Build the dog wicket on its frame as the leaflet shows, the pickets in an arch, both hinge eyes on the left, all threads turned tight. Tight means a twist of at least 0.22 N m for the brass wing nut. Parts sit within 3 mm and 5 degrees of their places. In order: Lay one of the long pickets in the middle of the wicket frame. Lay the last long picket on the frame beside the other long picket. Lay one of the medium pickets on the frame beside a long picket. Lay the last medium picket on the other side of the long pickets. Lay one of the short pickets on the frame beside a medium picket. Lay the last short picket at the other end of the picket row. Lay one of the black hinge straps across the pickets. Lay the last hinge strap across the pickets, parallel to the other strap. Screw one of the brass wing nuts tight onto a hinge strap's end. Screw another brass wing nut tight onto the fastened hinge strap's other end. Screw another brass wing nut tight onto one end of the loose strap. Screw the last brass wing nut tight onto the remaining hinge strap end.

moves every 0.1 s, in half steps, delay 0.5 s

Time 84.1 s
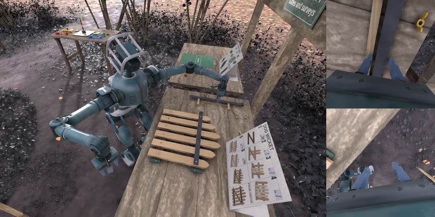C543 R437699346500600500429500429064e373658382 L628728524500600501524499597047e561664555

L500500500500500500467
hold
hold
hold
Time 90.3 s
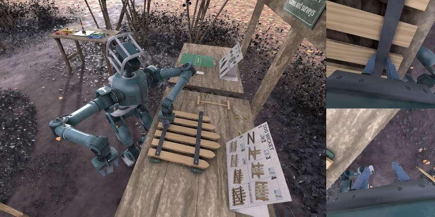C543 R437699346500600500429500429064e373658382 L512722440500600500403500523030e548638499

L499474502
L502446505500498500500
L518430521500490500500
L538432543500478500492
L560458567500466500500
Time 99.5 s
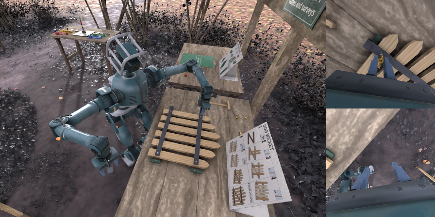C543 R437699346500600500429500429064e373658382 L579713465500600500521501402016e561651538

L502502501501502498500
L504502501
L504506501
L502508501
L502508501
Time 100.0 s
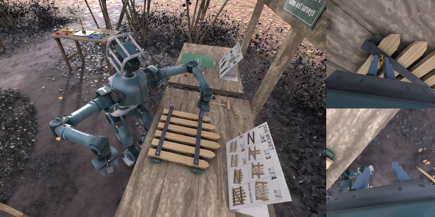C543 R437699346500600500429500429064e373658382 L579717465499600500521500402016e562653537

L500508500
L500510500
L500510500500504500500
L500506500500526500500
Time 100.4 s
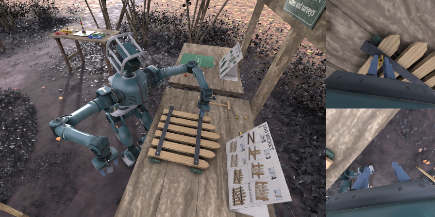C543 R437699346500600500429500429064e373658382 L579718465500600500520500402016e562653537

L500500500500500500500
L500500500500484500500
hold
hold
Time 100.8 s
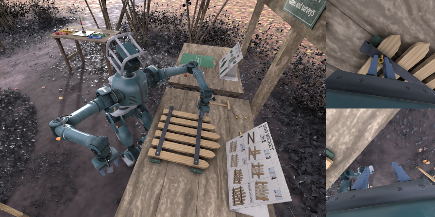C543 R437699346500600500429500429064e373658382 L579720465500600500520500402016e562653537

hold
hold
L500500500500546500500
L500498500500592500500
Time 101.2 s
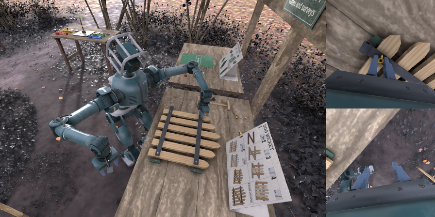C543 R437699346500600500429500429064e373658382 L579720465500600500519500402016e562654537

L500498500500606500500
L500498500500604500500e500500500
L502496501500596500500
L502496501501582498500
L502494501501550498500
L500492500500518500500
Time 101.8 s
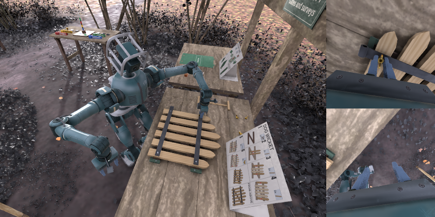C543 R437699346500600500429500429064e373658382 L579720465500600500486500401016e562655538

hold
hold
L500500500
hold
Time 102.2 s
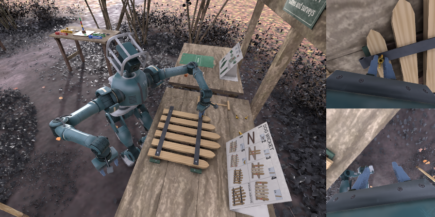C543 R437699346500600500429500429064e373658382 L579720465500600500425500433016e563656538

hold
hold
hold
hold
hold
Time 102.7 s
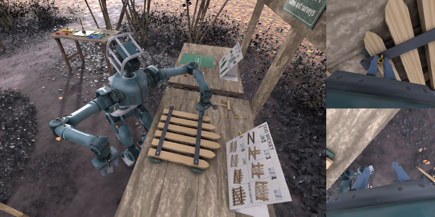C543 R437699346500600500429500429064e374658382 L579720465500600500420500440016e563656538

hold
L500500500500500500520
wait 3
L499498502
L500488506
L501478511499500497500
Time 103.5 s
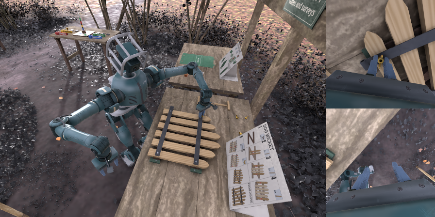C543 R437699346500600500429500429064e373658382 L579720465500600500420500439022e563656538

L497484516
L495494521
L499500534
L510500539
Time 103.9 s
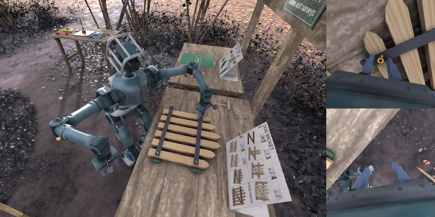C543 R437699346500600500429500429064e373658382 L579720466500600500420500439036e563656538

L524500529
L537500515
L544502494
L543502474
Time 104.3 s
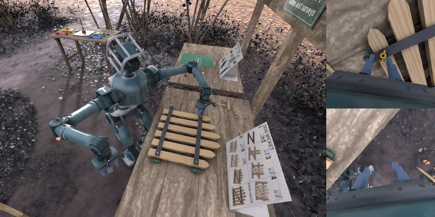C543 R437699346500600500429500429064e373658382 L579717469501600499420501439036e562656542

L529500457
L516500453500500500500
L493500458
L476500466
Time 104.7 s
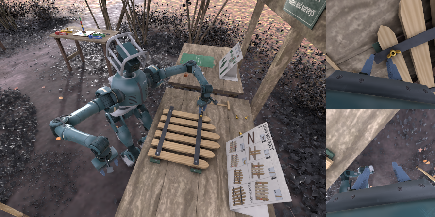C543 R437699346500600500429500429064e373658382 L583717475501600499420501440036e562657547

L463500485
L456500504e497492520
L457500526e496492537
L467500535e495498545
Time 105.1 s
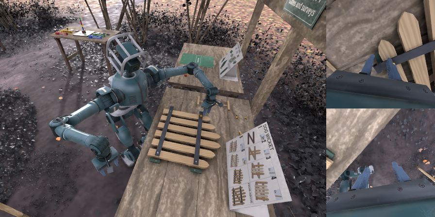C543 R437699346500600500429500429064e373658382 L590717468501600500420501440036e563657537

L480500527e497500528
L494500511
hold
hold
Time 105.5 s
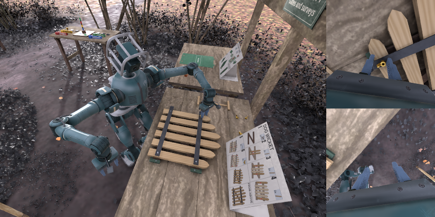C543 R437699346500600500429500429064e374658382 L583717464501600500420501440035e563656536

L504502518500502500500
L511504535502504501500
L526504534501506503500
L538502517502506501500
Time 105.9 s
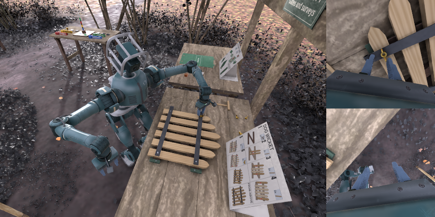C543 R437699346500600500429500429064e373658382 L578717469501600500420500440036e562655542

L545502492502504501500
L544500471500504500500
L530500455498506499500
L513500449499506497500
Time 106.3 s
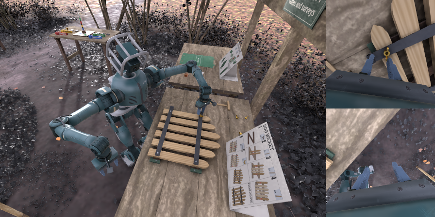C543 R437699346500600500429500429064e373658382 L579717472500600500419500441036e562656545

L490500456501504498500
L473500468500504500500
L461500491500506500500
L454500510498506499500
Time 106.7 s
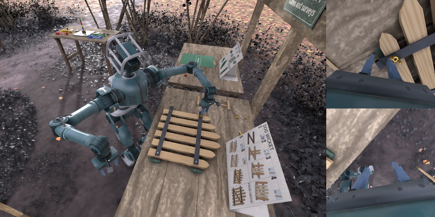C543 R437699346500600500429500429064e373658382 L588718472499600501417500444036e562657541

L462500531498504499500
L474500546500504500500e495494547
L496500549502506501500
L515500543
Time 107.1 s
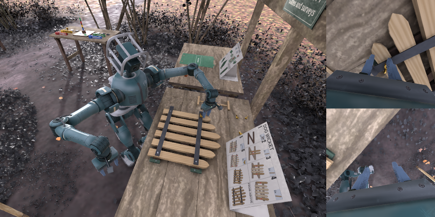C543 R437699346500600500429500429064e374658382 L587718463500600501415500447035e563657533

L534502524501504503500
L543502504500506500500
L544500481500506500500
L536500462500504500500
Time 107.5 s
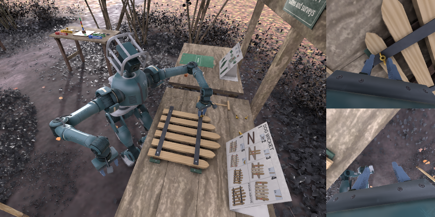C543 R437699346500600500429500429064e373658382 L579718468501600500413501451036e562656541

L517500449500504500500
L501500448501506498500
L481500462501506498500
L465500478498504499500
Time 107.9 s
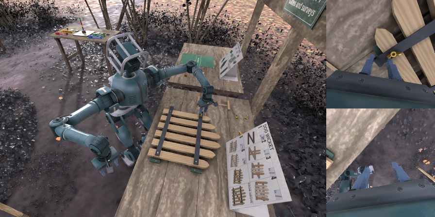C543 R437699346500600500429500429064e373658382 L585718474500600500411500454036e562657544

L458500500498504499500
L459500522500506500500
L471500541
L485500550499504502500
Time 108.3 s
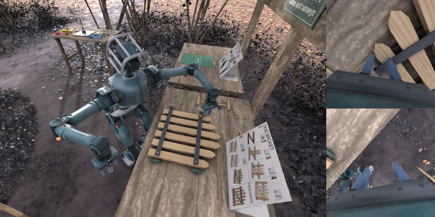C543 R437699346500600500429500429064e374658382 L589718465500600501409500458036e563657534

L507502549499506502500
L526502536502506501500
L539500515502504501500e500498500
L544500494500504500500e503494480
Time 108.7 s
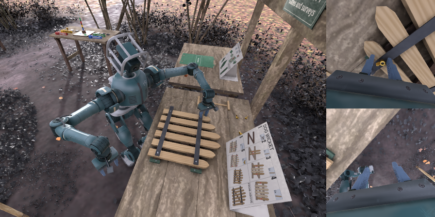C543 R437699346500600500429500429064e374658382 L582718464501600500408501462035e563656536

L539500471501506498500
L525502451500506500500
L508500446500504500500
L494500449501504498500
